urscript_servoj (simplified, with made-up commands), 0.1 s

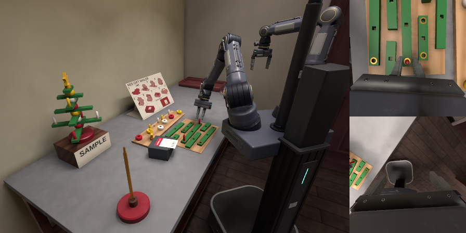R joints -10 11 9 98 -21 79 24, 407 -181 376, 0 0 -100, 0 -100 0, 110. L joints -30 62 -40 105 -4 41 -43, 391 248 68, -26 33 -91, 79 62 0, 25. Torso joints 575. Base. Camera -653 719 656, 86 -24 -45, -28 -96 -1
right: servoj([-0.1705, 0.1971, 0.1511, 1.7020, -0.3684, 1.3735, 0.4174])
right: rq_move(0)
left: servoj([-0.5263, 1.0740, -0.7068, 1.8349, -0.0784, 0.7086, -0.7580])
left: rq_move(198)
set_torso([0.575])
set_base([0.000, 0.000, 0.0000])

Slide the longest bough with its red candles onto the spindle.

left: servoj([-0.5307, 0.9922, -0.7469, 1.9099, -0.0972, 0.7088, -0.7659])
left: rq_move(168)
set_base([0.000, 0.000, -0.0001])
